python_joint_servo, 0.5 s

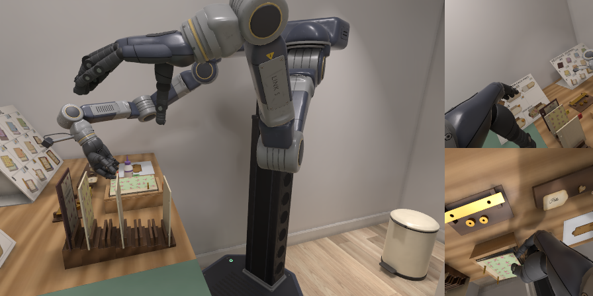R joints 46 60 -72 57 88 -104 96, 480 -214 78, -25 91 -33, -23 -39 -89, 4, tips 15 33 124, 16 61 125, 6 43 73, -10 41 64, -22 40 58. L joints 19 56 -2 83 57 -94 -23, 599 177 338, 20 -45 -87, -73 52 -44, 96, tips 15 12 123, 21 -106 124, 4 -106 125, -13 -107 122, -28 -104 102. Torso joints 594. Base. Camera 781 568 371, -69 -67 -25, -70 71 2
right.servo_j([0.808, 1.043, -1.249, 0.987, 1.534, -1.813, 1.679])
right.gripper.move(0.004)
right.move_thumb(0.015, 0.033, 0.124)
right.move_index(0.016, 0.061, 0.125)
right.move_middle(0.006, 0.043, 0.073)
right.move_ring(-0.010, 0.041, 0.064)
right.move_little(-0.022, 0.040, 0.058)
left.servo_j([0.334, 0.970, -0.029, 1.446, 0.995, -1.633, -0.394])
left.gripper.move(0.096)
left.move_thumb(0.015, 0.012, 0.123)
left.move_index(0.021, -0.106, 0.124)
left.move_middle(0.004, -0.106, 0.125)
left.move_ring(-0.013, -0.107, 0.122)
left.move_little(-0.028, -0.104, 0.102)
torso.move(0.594)
base.move(0.000, 0.000, 0.000)

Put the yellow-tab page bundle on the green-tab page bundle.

right.servo_j([0.803, 1.064, -1.238, 0.932, 1.532, -1.828, 1.632])
right.gripper.move(0.005)
right.move_thumb(0.015, 0.032, 0.124)
right.move_index(0.017, 0.061, 0.126)
right.move_middle(0.006, 0.043, 0.074)
right.move_ring(-0.010, 0.040, 0.066)
right.move_little(-0.021, 0.039, 0.060)
